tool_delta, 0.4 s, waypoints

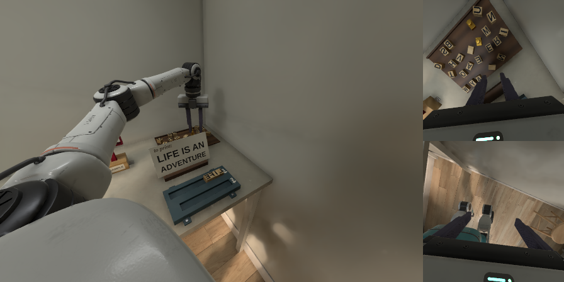R 272 230 -76, 0 100 0, 70 0 -71, 128. L -78 339 607, 0 100 -2, 100 0 -2, 39. Base. Head 45 34. Camera 456, 0 56 83, 100 0 0

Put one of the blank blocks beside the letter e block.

R500500500 L515496556501502527500 B500500500 E499500
